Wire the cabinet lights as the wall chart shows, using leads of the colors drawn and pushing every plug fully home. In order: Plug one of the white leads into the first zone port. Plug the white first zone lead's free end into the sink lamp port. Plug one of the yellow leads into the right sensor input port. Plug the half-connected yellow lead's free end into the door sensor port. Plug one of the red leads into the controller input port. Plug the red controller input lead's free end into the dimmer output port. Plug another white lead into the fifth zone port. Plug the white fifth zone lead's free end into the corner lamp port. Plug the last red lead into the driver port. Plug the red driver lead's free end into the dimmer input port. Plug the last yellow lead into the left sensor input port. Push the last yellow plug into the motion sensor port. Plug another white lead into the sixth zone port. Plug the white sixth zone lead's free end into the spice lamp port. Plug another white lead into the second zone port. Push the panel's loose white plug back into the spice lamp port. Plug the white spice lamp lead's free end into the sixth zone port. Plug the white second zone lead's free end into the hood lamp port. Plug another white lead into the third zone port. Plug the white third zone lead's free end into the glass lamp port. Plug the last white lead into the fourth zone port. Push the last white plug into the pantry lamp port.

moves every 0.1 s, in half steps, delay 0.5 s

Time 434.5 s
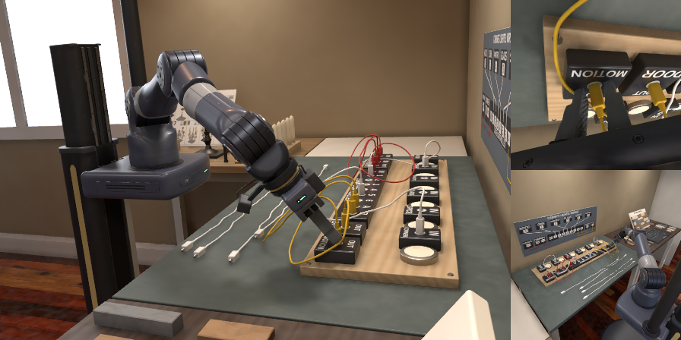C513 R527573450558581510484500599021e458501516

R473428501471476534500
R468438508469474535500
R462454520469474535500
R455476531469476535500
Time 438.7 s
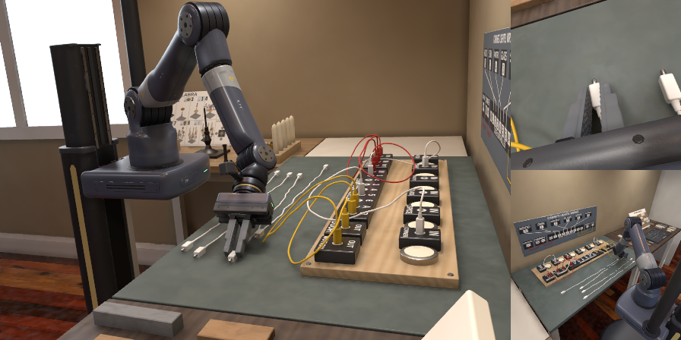C513 R481585463477559423404500528012e470476537

R537428537524520473500
R558440556529524466500
R565454566531524465500
R565462568532524464500
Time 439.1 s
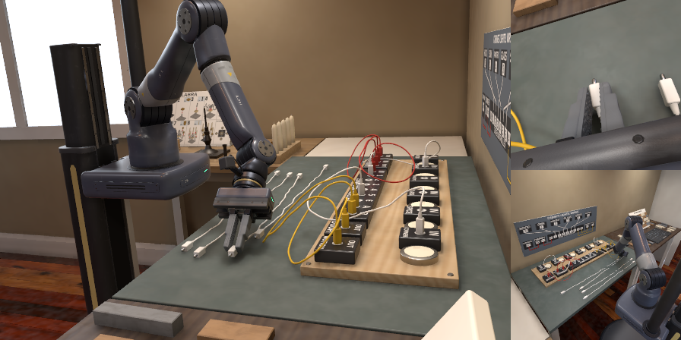C513 R482580463478560424404501529012e467469540

R561468567532524464500
R560468565531524465500
R558470563532526467500
R560470562534526465500
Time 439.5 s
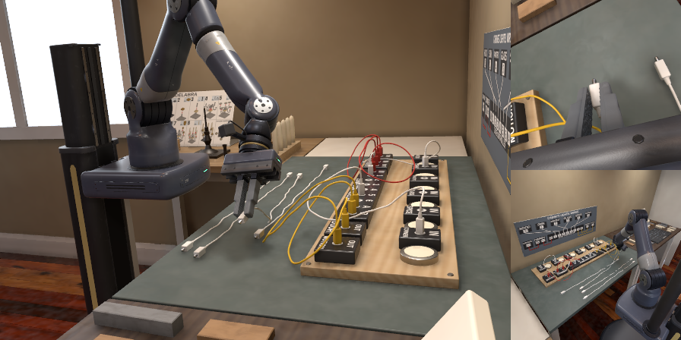C513 R493564474483580442413516548012e462458550

R562470558532524464500
R565470556532524464500
R570470552532526464500
R573470547532526464500
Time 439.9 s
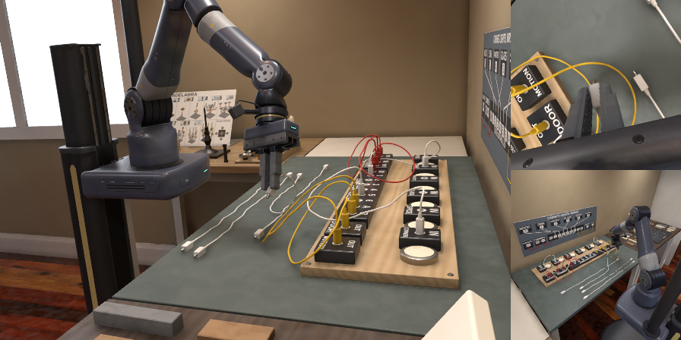C513 R504558486495592461427523564012e459452556

R578476543532524464500
R584488538532526464500
R583520531531526465500
R576554521531524465500
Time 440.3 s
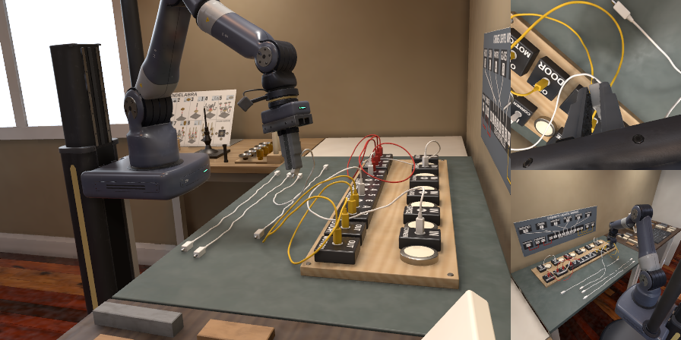C513 R518552498515597483447522582012e458450558

R557576513526522469500
R536582507521518475500
R519570505513510487500
R512556503
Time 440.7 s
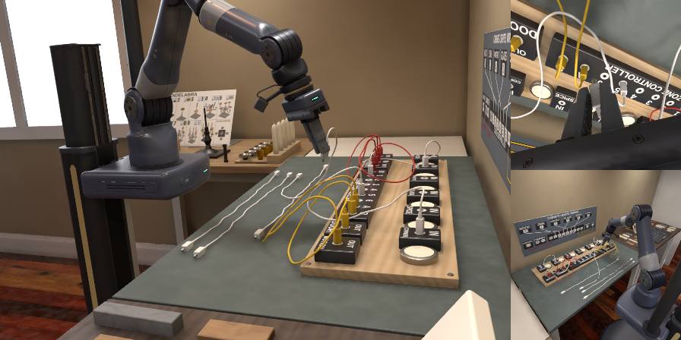C513 R538549508542591502471511595012e461453556

R508536504
R502522503
hold
R498502501
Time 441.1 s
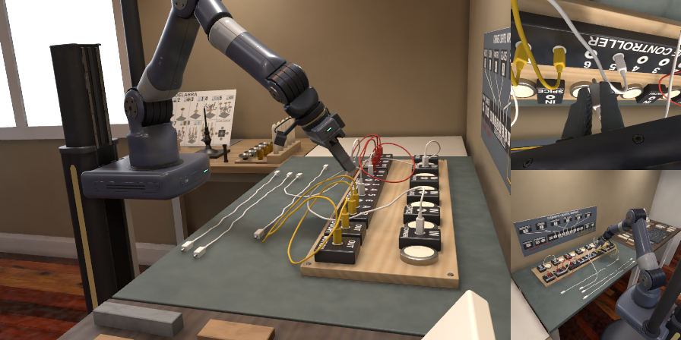C513 R548565510558581510483500599012e467463548

hold
hold
R498502501
R498506501
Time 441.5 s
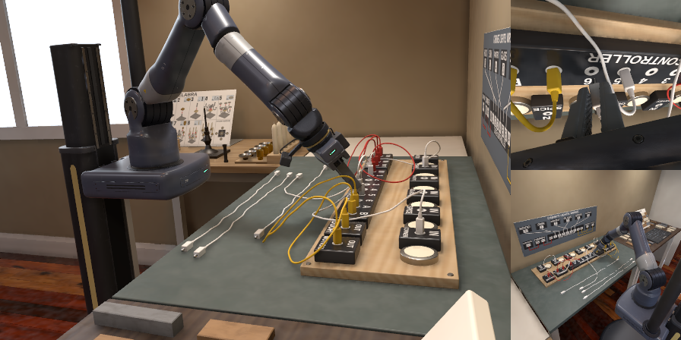C513 R549570510558581510484500599012e470466547

R498508501
R497510500
R497510500
R498510501
R497512502
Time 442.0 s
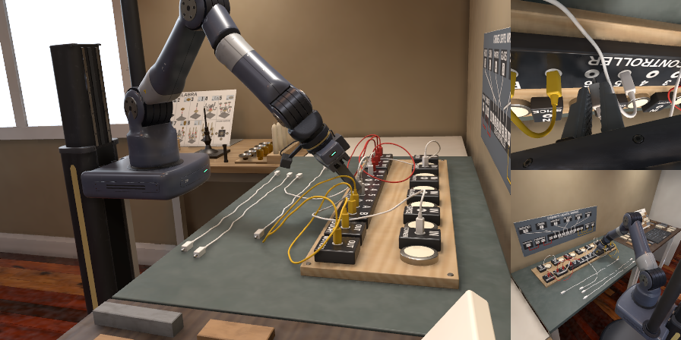C513 R549571510558581510484500599012e470466547

R497514502500500500500
R497518502
R497520502
R497524502
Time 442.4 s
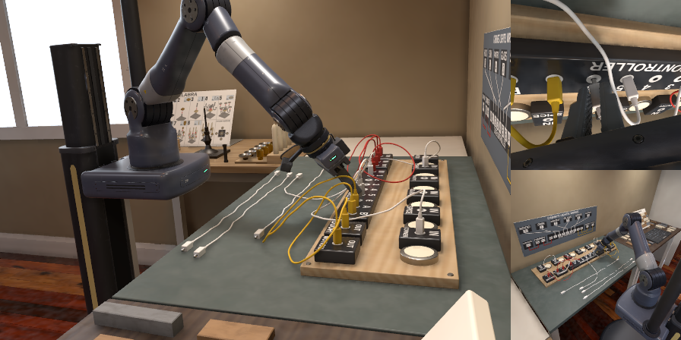C513 R549573510558581510484500599012e471467546

R497518502
R497508502
R497504502
R497502502
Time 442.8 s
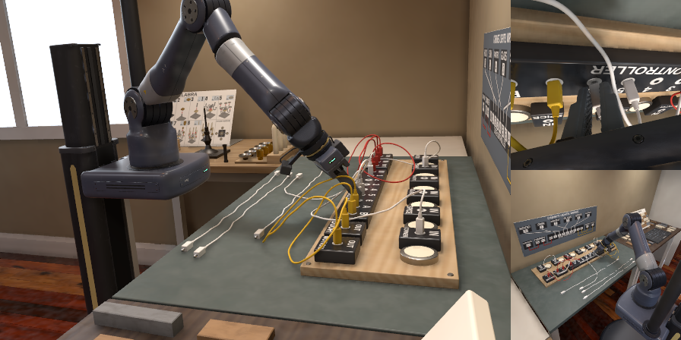C513 R549574510559580510484500599012e471468545

R497500502
hold
hold
R497500502501500502510
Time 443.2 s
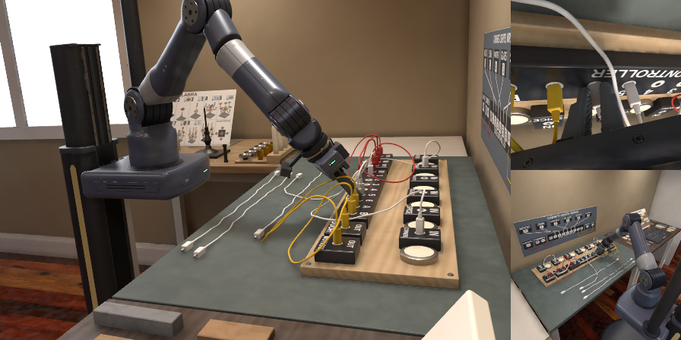C513 R549575510559580510484500599012e471468545

R497500502501500502509
hold
hold
hold
R494488499
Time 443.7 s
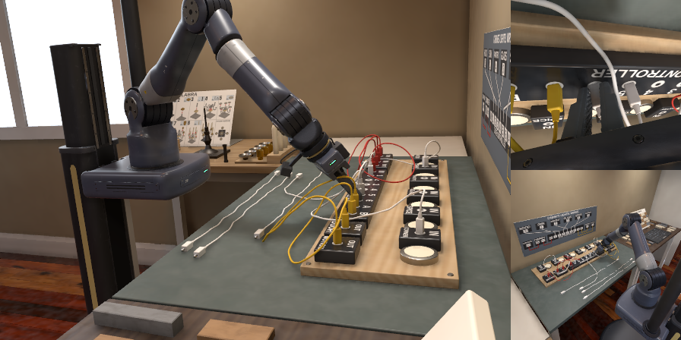C513 R549575510559580510484500599012e471468545

R489472499
R483448498502504503500
R478428498512512508500
R470414498521522514500
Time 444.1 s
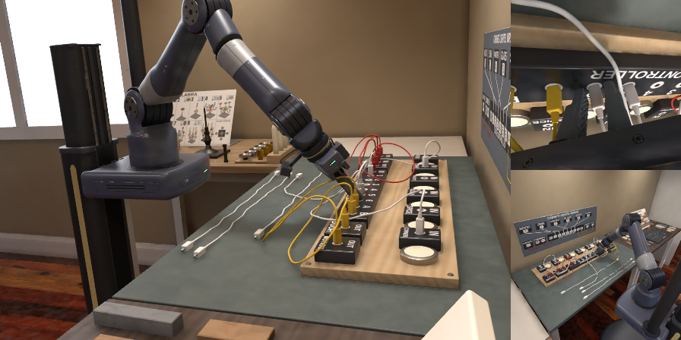C513 R549575510558581510484499599021e471468545

R467408501526530520500
R468418521532536523500
R469442548533536525500
R473472565533534525500
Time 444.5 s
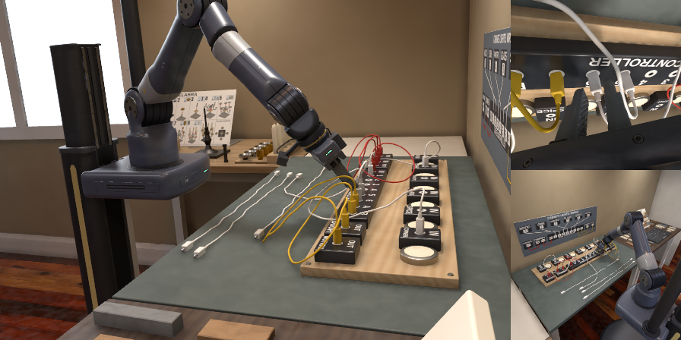C513 R545563510555583511490493599021e467462548

R476494576533536522500
R478510579533536522500
R481516579534536524500
R482518573533536525500
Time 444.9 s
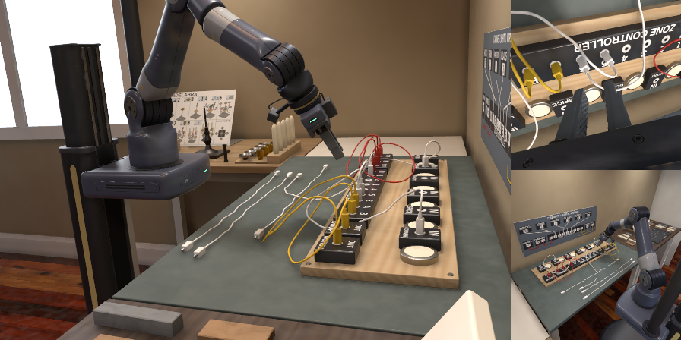C513 R539548514546587517515474595021e461454555

R482518573533536525500
R482518571533534522500
R482518571533534522500
R481518572533536522500
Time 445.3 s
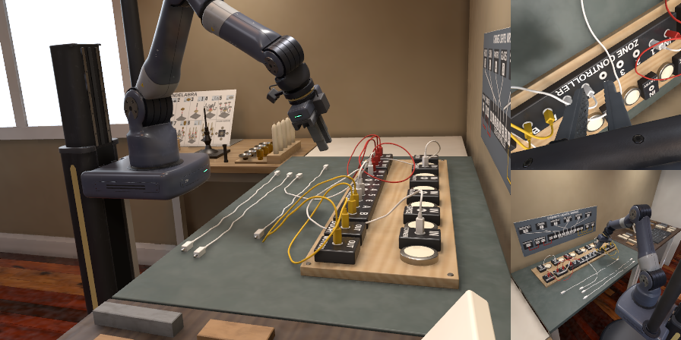C513 R534550533535589529549456576021e460451560

R481518572533536522500
R482518571532534523500
R481518572532534523500
R480518575533536522500
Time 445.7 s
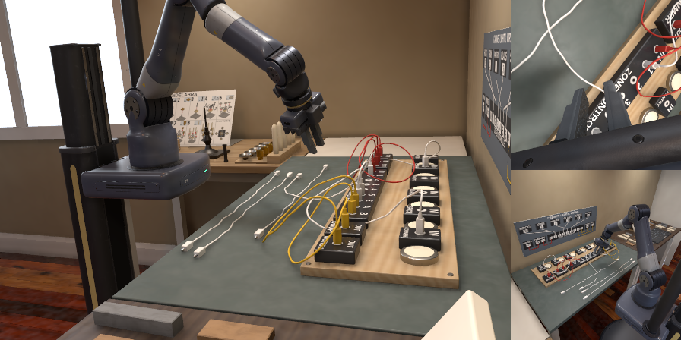C513 R530554548529586542574452548021e462450562

R480518575533536522500
R480520575533536522500
R481520579533536522500
R479522583533534525500
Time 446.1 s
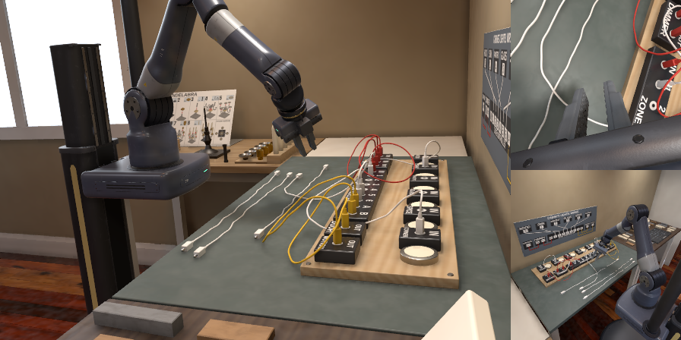C513 R527558562527580553589458519021e463450564

R478526587532534523500
R481532582529534520500
R489540573528530519500
R497546557521520514500
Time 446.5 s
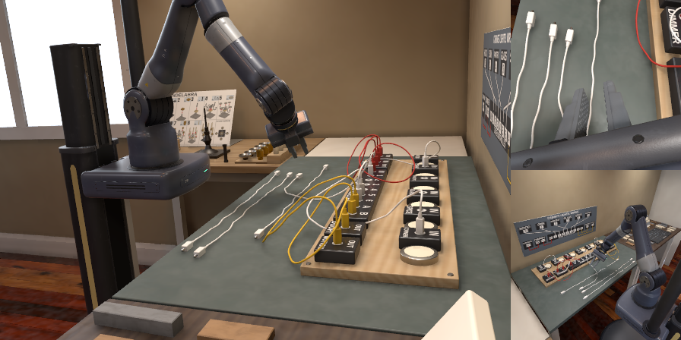C513 R522563581531569565595476480021e466451566

R503544539509510505500
R505532522
R502520512500500500500
R501510504
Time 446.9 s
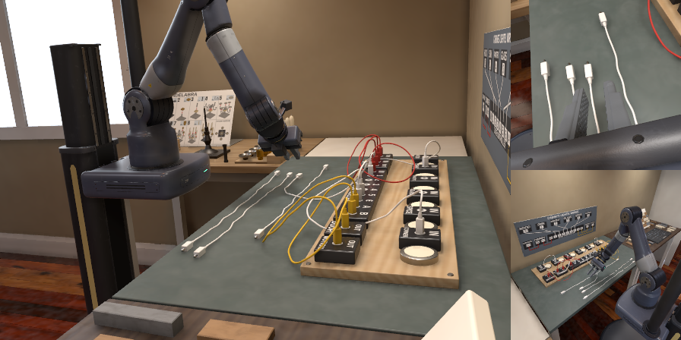C513 R519571598536560571590498456021e472455568

hold
hold
hold
hold
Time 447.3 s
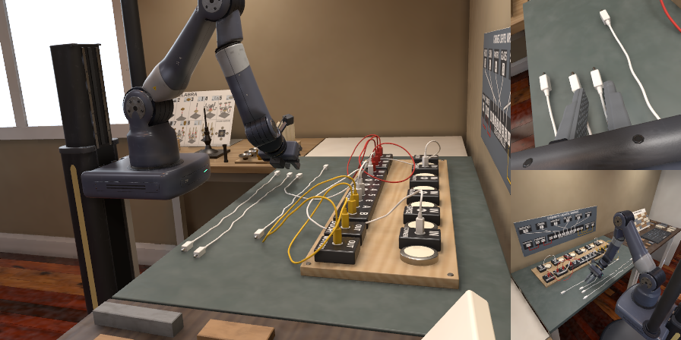C513 R520577602537559572589500454021e480461568

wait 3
R507504512500498500500
R514512527500496500500
R517524535500494500500
R515532534
R511528527500498500500
R505518516
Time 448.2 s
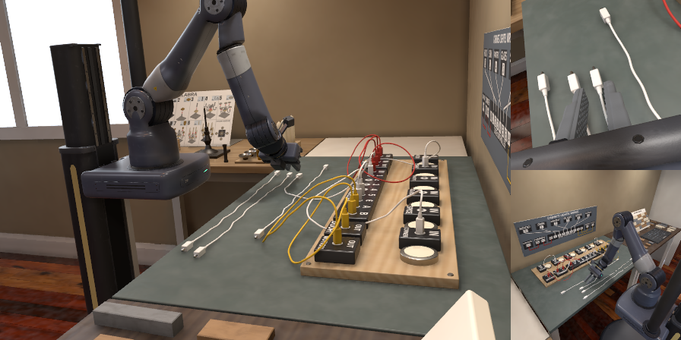C513 R521578602537559572589500454021e481462569

hold
R500502500
hold
hold
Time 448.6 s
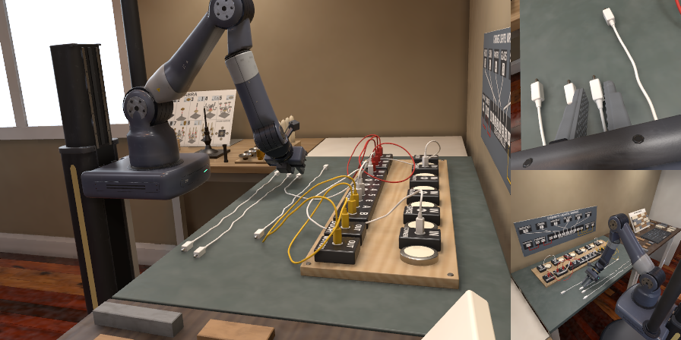C513 R524584609535559573590500457021e487467573

R497498500500500500479
hold
hold
hold
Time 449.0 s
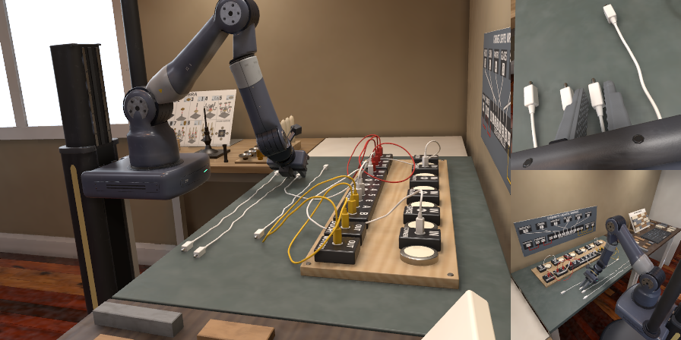C513 R525585611534559573590500457021e488469573

R500494500
R499480498499498498500
R500460497
R501438489492492496500
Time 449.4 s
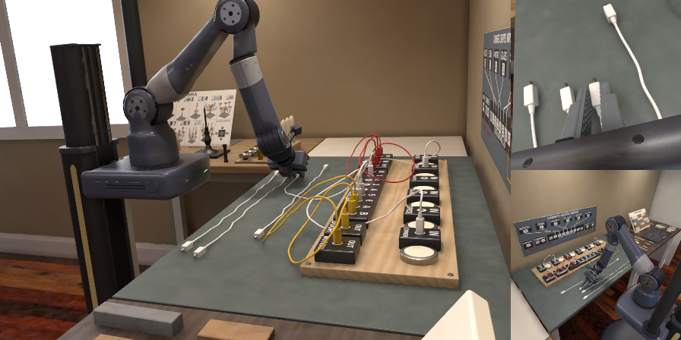C513 R525585611534559573590500457012e488468573

R507424474484486493500
R518426442474480490500
R530436412470476488500
R537448393466472486500
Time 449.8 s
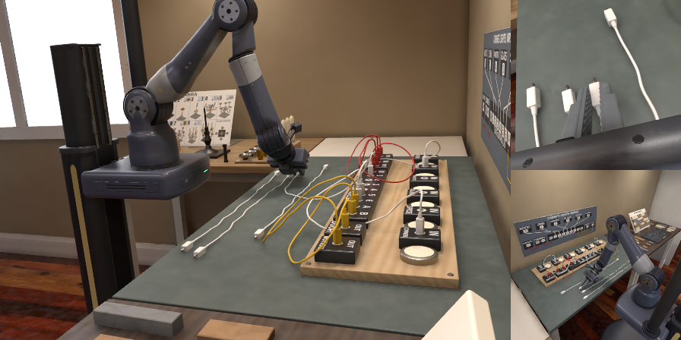C513 R525579610534560573591499458012e485465574

R540454386463470486500
R540456386462470484500
R540458386461468483500
R539458389459468484500
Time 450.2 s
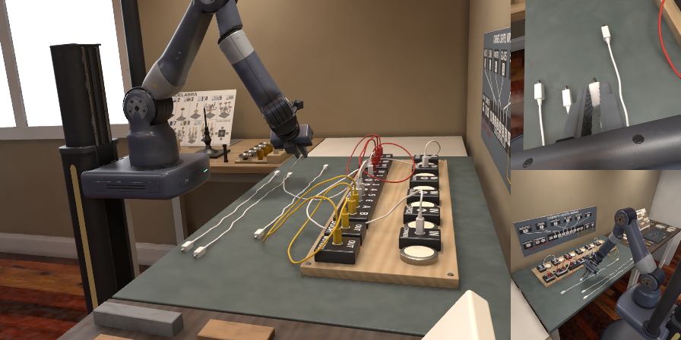C513 R529566599529569566595487472012e473453575

R539460392459468484500
R539462392458468483500
R536466392458468483500
R538474390459468484500
